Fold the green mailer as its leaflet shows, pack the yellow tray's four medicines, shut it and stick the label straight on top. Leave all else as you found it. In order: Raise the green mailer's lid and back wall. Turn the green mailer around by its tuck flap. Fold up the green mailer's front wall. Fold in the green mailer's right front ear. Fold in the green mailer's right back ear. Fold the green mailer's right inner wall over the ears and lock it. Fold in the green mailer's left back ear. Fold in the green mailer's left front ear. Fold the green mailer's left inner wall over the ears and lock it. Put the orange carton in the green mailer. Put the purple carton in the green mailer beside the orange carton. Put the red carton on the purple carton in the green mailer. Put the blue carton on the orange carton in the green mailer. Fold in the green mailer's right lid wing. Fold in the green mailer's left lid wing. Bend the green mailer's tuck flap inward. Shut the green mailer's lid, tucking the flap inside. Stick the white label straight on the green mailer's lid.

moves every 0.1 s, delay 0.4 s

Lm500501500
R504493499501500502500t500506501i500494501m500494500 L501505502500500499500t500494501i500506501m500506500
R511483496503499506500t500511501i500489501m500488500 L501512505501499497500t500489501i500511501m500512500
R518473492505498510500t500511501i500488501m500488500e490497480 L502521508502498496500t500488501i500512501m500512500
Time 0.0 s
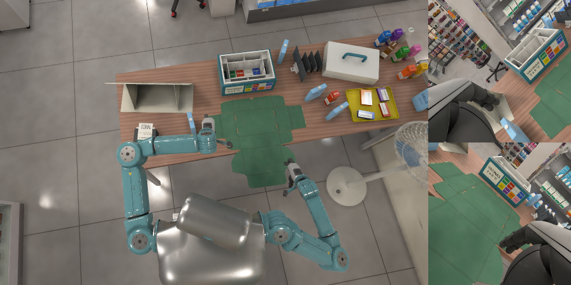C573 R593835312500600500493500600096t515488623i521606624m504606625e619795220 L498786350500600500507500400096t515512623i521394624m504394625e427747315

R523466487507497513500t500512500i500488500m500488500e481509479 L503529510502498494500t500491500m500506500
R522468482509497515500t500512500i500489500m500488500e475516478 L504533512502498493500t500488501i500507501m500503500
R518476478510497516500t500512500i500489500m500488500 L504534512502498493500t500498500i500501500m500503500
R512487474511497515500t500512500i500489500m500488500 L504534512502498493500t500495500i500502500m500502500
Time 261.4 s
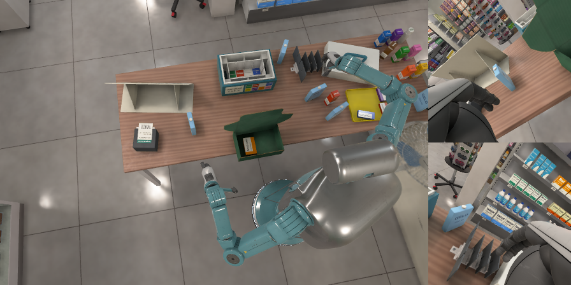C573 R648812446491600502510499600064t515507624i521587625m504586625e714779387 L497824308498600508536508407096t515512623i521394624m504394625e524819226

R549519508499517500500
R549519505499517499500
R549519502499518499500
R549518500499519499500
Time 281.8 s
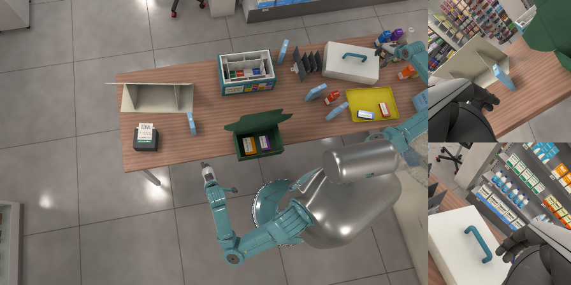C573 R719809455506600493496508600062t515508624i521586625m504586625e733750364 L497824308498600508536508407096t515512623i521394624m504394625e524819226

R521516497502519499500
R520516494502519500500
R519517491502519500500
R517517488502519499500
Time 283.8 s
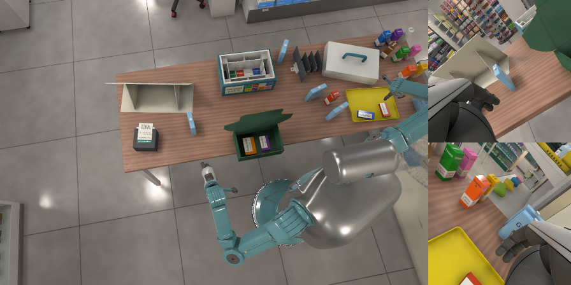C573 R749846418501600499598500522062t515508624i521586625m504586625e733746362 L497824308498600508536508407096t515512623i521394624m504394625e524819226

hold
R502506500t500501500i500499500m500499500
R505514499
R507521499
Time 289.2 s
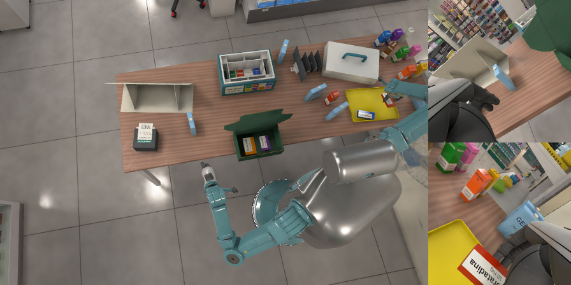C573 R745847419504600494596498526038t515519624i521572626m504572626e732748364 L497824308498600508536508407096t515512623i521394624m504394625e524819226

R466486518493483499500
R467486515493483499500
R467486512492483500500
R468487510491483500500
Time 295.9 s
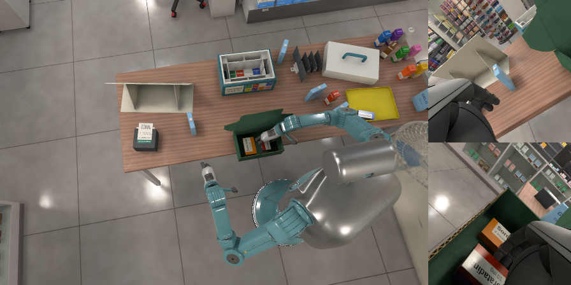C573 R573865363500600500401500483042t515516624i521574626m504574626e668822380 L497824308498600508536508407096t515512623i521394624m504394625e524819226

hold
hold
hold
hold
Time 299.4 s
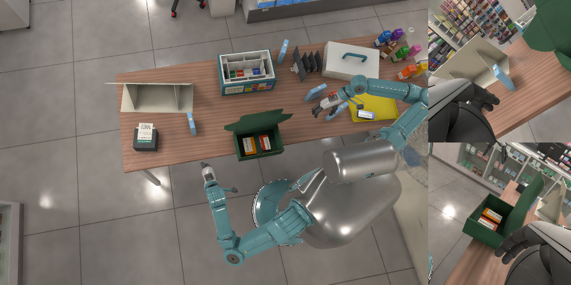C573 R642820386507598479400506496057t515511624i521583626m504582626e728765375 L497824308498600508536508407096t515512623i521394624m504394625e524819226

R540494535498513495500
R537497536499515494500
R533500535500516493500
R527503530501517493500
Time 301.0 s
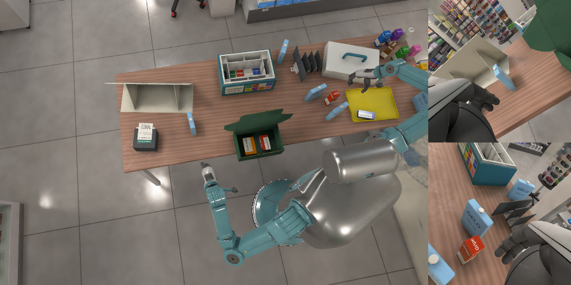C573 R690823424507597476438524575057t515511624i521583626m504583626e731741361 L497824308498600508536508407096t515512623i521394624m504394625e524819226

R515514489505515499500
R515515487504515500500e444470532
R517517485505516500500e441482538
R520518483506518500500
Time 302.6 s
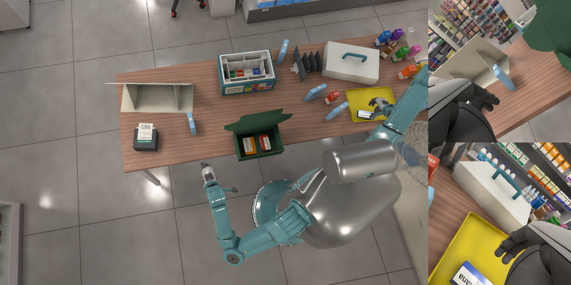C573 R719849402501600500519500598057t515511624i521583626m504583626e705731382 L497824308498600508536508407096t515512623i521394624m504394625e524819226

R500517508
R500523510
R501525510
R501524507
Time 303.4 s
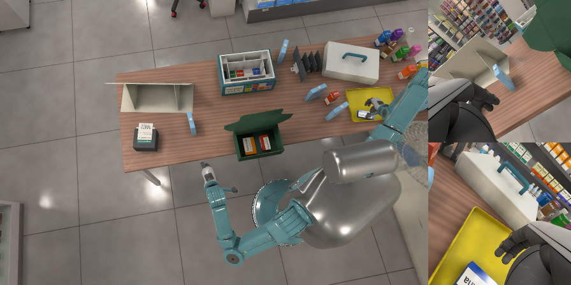C573 R719859407501600500518500598057t515511624i521583626m504583626e709740384 L497824308498600508536508407096t515512623i521394624m504394625e524819226

R500508500
R500506500
R500504500
hold
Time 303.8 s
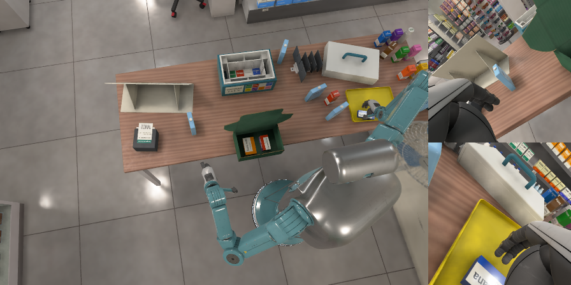C573 R719866407501600499518500598057t515511624i521583626m504583626e713747385 L497824308498600508536508407096t515512623i521394624m504394625e524819226

hold
hold
Rt500506500i500495500m500494500
hold
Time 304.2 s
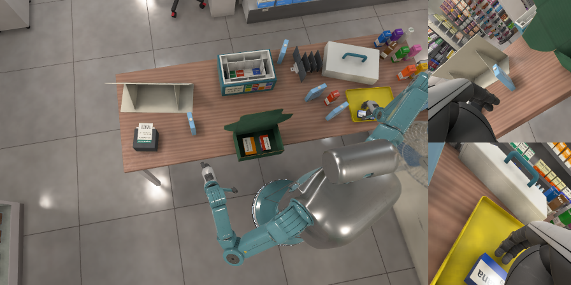C573 R719869407501600500518500598057t515511624i521583626m504583626e715750385 L497824308498600508536508407096t515512623i521394624m504394625e524819226

Rm500494500
Rt500504500i500495500m500494500
Rt500504500i500495500m500494500
Rt500504500i500494500m500494500
Rt500504500i500494500m500494500
Rt500499500i500494500m500499500
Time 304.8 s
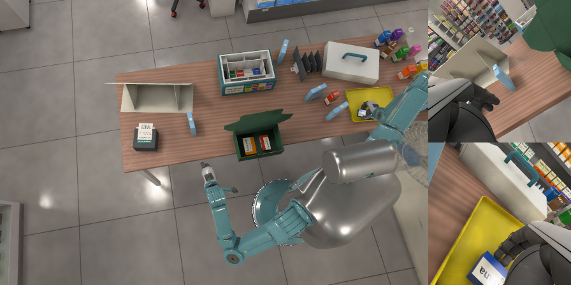C573 R719869407501600500518500598047t515516624i521579626m504577626e715750385 L497824308498600508536508407096t515512623i521394624m504394625e524819226

Rt500503500i500498500m501498499
Rt500508499i500497499m501497499
Rt501513498i500495498m500496498
hold
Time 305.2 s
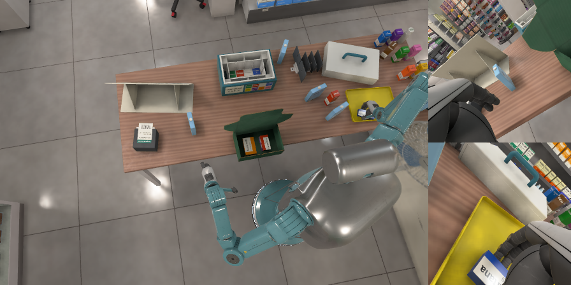C573 R719869407501600500518500598039t515518625i521573626m504571626e715750385 L497824308498600508536508407096t515512623i521394624m504394625e524819226

Rt501513498i500493499m500495499
hold
hold
R500496500t500512498
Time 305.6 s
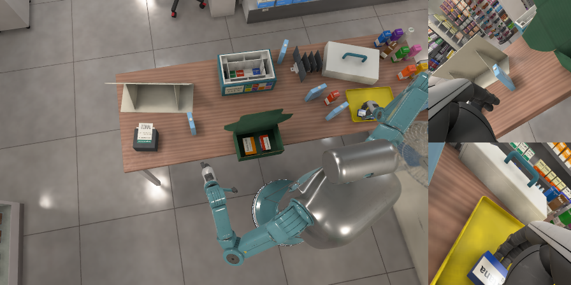C573 R719869407501600500518500598037t515518625i521571625m504570626e715750385 L497824308498600508536508407096t515512623i521394624m504394625e524819226

R500491500
R500483500
R500476500
R500471500
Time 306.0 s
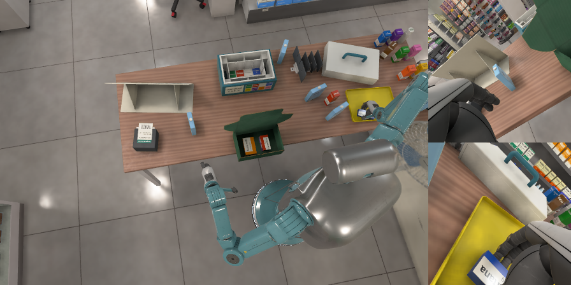C573 R719869407501600500518500598037t516519624i522571626m504570626e715750385 L497824308498600508536508407096t515512623i521394624m504394625e524819226

R500469500
R500473500
R500480500
R500489500
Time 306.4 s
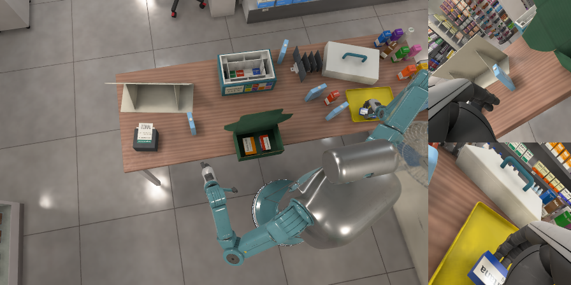C573 R719862407501600500518500598037t515519624i522571626m504570626e711744385 L497824308498600508536508407096t515512623i521394624m504394625e524819226

hold
hold
hold
Rt502512498m500494498
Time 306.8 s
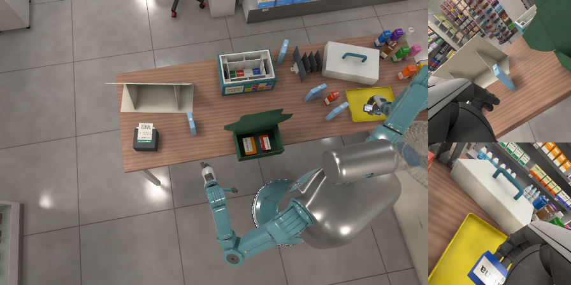C573 R719851407501600500518500598037t515519624i522571626m504570626e706733382 L497824308498600508536508407096t515512623i521394624m504394625e524819226

R499499500
R495490502496498502500
R490479504492495503500
R486469506488492503500
R483465506485491503500
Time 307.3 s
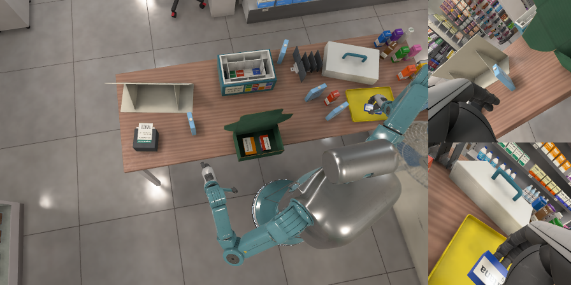C573 R719850407501600500518500598037t516519624i522571626m504570626e706732382 L497824308498600508536508407096t515512623i521394624m504394625e524819226

R487469504487493503500
R491477502490495503500
R492482501492495502500e548511456
R491481502492494502500e544519462
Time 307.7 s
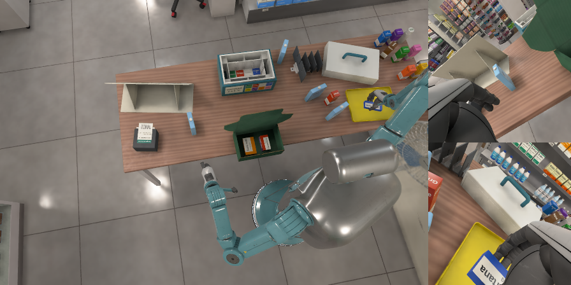C573 R714840408497599486510514599037t516519625i522571626m504570626e704723377 L497824308498600508536508407096t515512623i521394624m504394625e524819226

R486477501490493504500
R480473499487490507500
R477473496486489509500
R476475493487489510500
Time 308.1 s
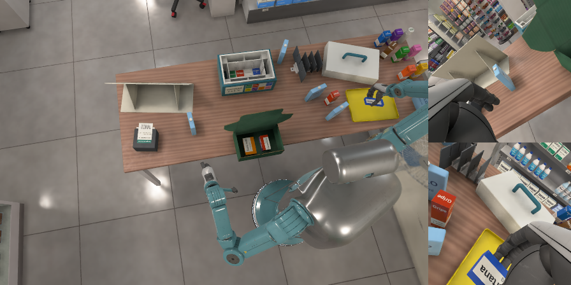C573 R710830409495596472501528596037t516519625i522571626m504570626e718719358 L497824308498600508536508407096t515512623i521394624m504394625e524819226

R475479490488489511500
R473483488490488512500
R470487485491488512500
R468491482493488512500t500512498m500495499
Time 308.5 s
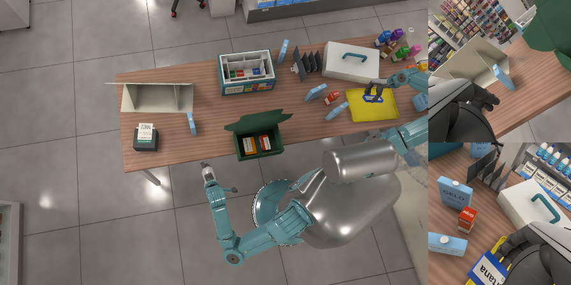C573 R701819408491589455484543589037t516519625i522571626m504570626e729728349 L497824308498600508536508407096t515512623i521394624m504394625e524819226

R465496478495487513500
R462500476497487514500
R459504474498487513500e504512505
R457507472500487512500e502511508
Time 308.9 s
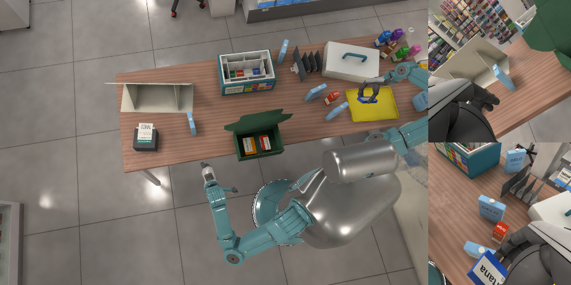C573 R689811401486579441461550577037t516519625i522571626m504570626e733734350 L497824308498600508536508407096t515512623i521394624m504394625e524819226

R455510471503487512500
R455512472505487511500
R454513473505487510500
R453514474506488509500
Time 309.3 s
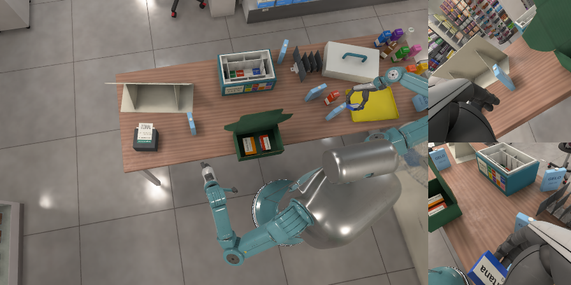C573 R672812391483574435438543565037t516519625i522571626m504570626e735739352 L497824308498600508536508407096t515512623i521394624m504394625e524819226

R453515475508488508500
R453515475508488506500e487527533
R453514476509487506500e484541535
R452514477509488506500
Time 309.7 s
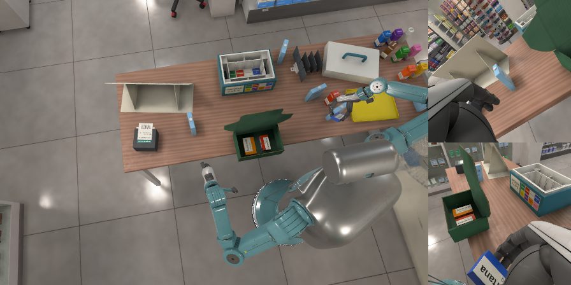C573 R653817379485576437421528554037t516519625i522571626m504570626e735746358 L497824308498600508536508407096t515512623i521394624m504394625e524819226

R451514478510488505500
R451514480511489504500
R449513481512489504500
R448512481512489504500
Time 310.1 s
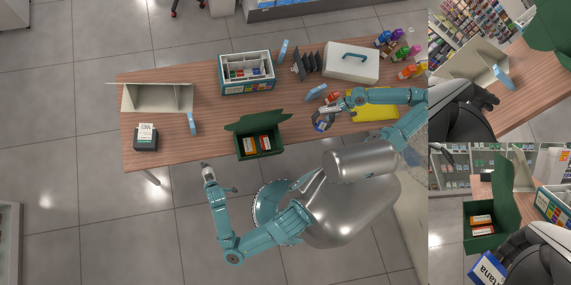C573 R633824369489582444410515540037t516519625i522571626m504570626e730759372 L497824308498600508536508407096t515512623i521394624m504394625e524819226

R448512482512488503500
R448512482512488502500e431537510
R447511483512488502500
R447510483512488502500
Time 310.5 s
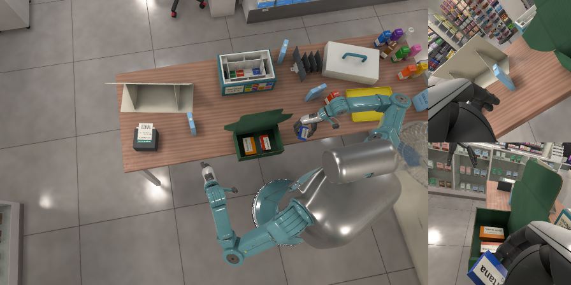C573 R612830361493590456403504526037t516519625i522571626m504570626e714793383 L497824308498600508536508407096t515512623i521394624m504394625e524819226

R448510484513489501500
R448509485513489501500
R447508486513489500500
R448508487513489500500
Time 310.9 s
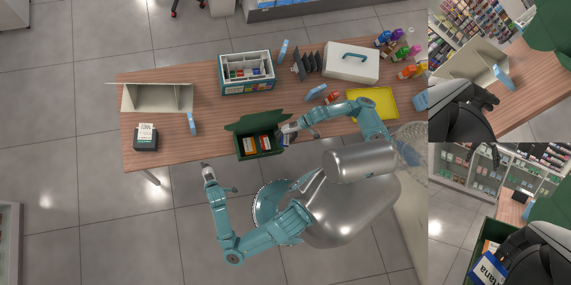C573 R589835355497596471400499508037t516519625i522571626m504570626e685811388 L497824308498600508536508407096t515512623i521394624m504394625e524819226

R456507489511491501500
R466507493508493501500
R481508502
R492512510
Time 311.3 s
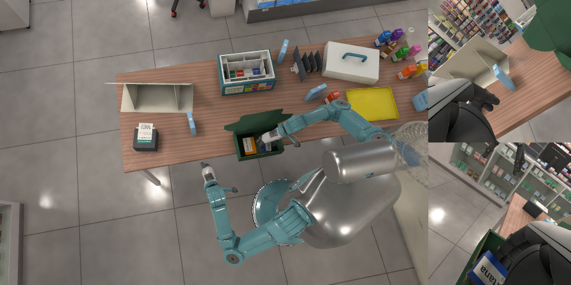C573 R567839349500599490400499492037t516519625i522571626m504570626e657814386 L497824308498600508536508407096t515512623i521394624m504394625e524819226

R497518517500500501500
R498523518
R499526512
R500528504
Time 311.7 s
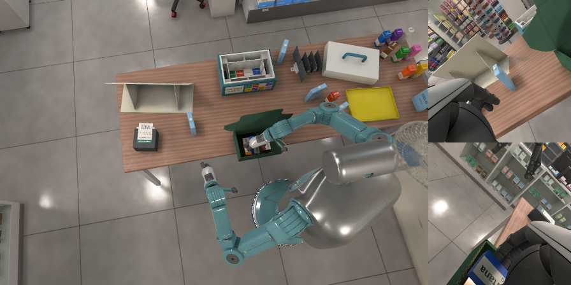C573 R555842348501600500401501483037t516519625i522571626m504570626e642812382 L497824308498600508536508407096t515512623i521394624m504394625e524819226

R500529501
R500527500
R500520500
R500513500
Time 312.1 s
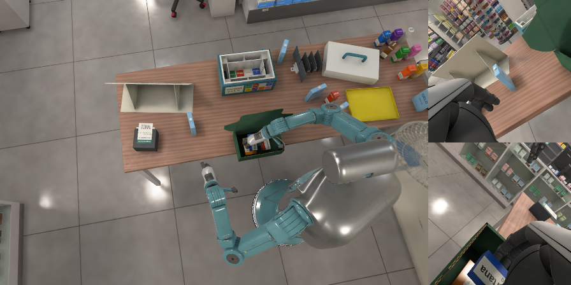C573 R554852354500600500401500483037t516519625i522571626m504570626e645814382 L497824308498600508536508407096t515512623i521394624m504394625e524819226

R500509500
R500506499
hold
Rt499512498
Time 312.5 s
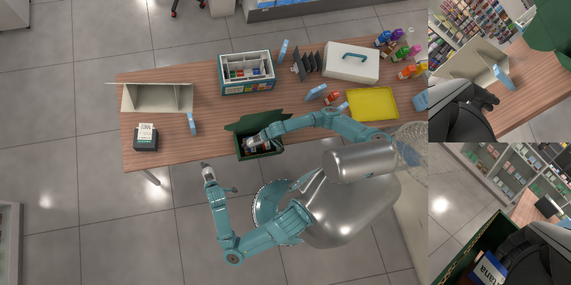C573 R554862355500600500401500483037t516519625i522571626m504570626e647818379 L497824308498600508536508407096t515512623i521394624m504394625e524819226

hold
hold
Rt500508499i499495499m500496499
Rt500502500i500499500m500499500
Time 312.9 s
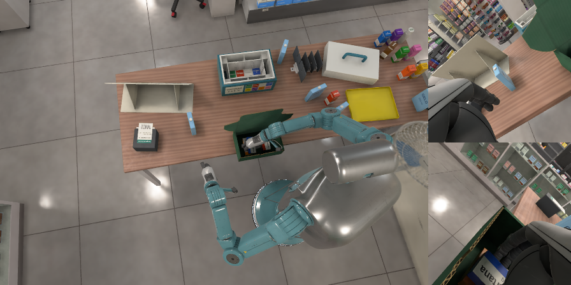C573 R554865354500600500401500483037t516519625i522571626m504570626e647819378 L497824308498600508536508407096t515512623i521394624m504394625e524819226

Rt500499500i500501500m500501500
Rt501499500i500502500m500502500
Rt500499500i500502500m500502500
Rt500498500i500503500m500502500
Rt500494500i500506500m500508500
Rt500496500
Rt500499500m500505499
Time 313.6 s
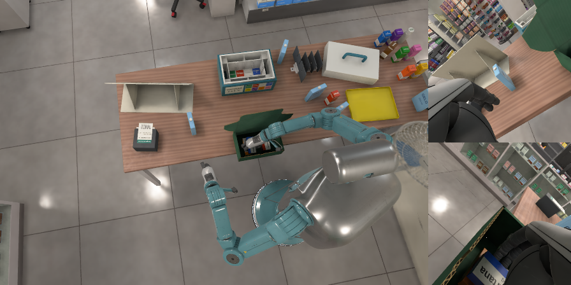C573 R554865354500600500401500483040t515517625i521573626m504572626e647819378 L497824308498600508536508407096t515512623i521394624m504394625e524819226

hold
hold
hold
hold
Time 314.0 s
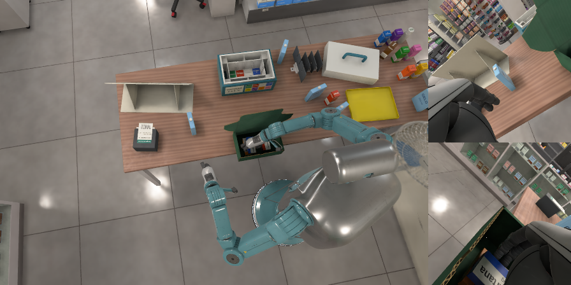C573 R554864354500600500401500483050t515513625i521578626m504578626e647819378 L497824308498600508536508407096t515512623i521394624m504394625e524819226

hold
R500499500
R500496500
R500489500
R500477500
R500467499e495485510
R501462495
R502463490
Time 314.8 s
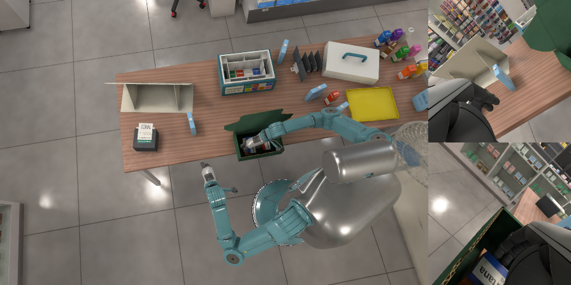C573 R554864354500600500401500483051t515514625i521579626m504580625e647819378 L497824308498600508536508407096t515512623i521394624m504394625e524819226

R503470486
R503479486
R502489491
hold
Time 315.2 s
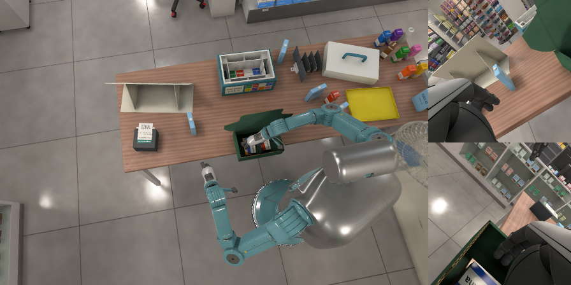C573 R554851353500600500401500483051t515514625i521579626m504580625e645814382 L497824308498600508536508407096t515512623i521394624m504394625e524819226

hold
hold
hold
R500500500 L500499500
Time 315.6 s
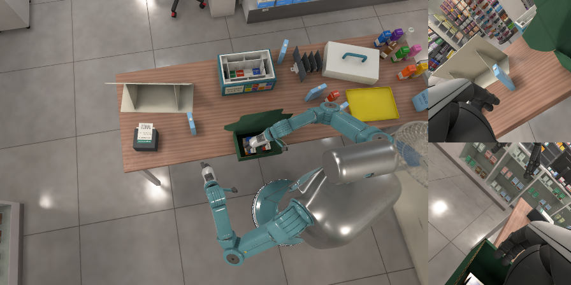C573 R555842348500600500401500483051t515514625i521579626m504580625e643812382 L497824308498600508536508407096t515512623i521394624m504394625e524819226

R500495500e499497497 L500494500e498490495
R500487499e500492493 L500487500e497478491
R500479499e501485491 L500480499e497470490
R500474499e501480492 L501474499e496466491
R500472500501500500500e500478493 L501472500e495465492
